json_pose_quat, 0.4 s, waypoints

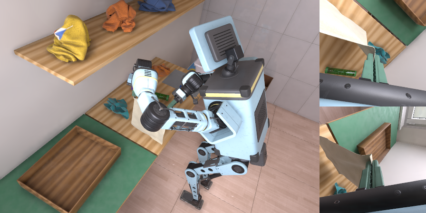R 319 253 318, 31 75 -58, -10 64 76, 2. L 525 271 330, 23 0 -97, 88 42 21, 2. Base. Camera -8 1037 1149, 31 -65 -69, -85 -52 10
{"right": {"position": [0.319, 0.253, 0.318], "rotation": [0.164, 0.020, 0.890, 0.426], "gripper": 0.002}, "left": {"position": [0.525, 0.271, 0.330], "rotation": [0.097, 0.534, 0.838, 0.062], "gripper": 0.002}, "base": [0.000, 0.000, 0.000]}

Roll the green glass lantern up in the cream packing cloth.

{"right": {"position": [0.317, 0.254, 0.319], "rotation": [0.161, 0.028, 0.890, 0.426], "gripper": 0.000}, "left": {"position": [0.529, 0.272, 0.328], "rotation": [0.101, 0.533, 0.837, 0.067], "gripper": 0.000}}
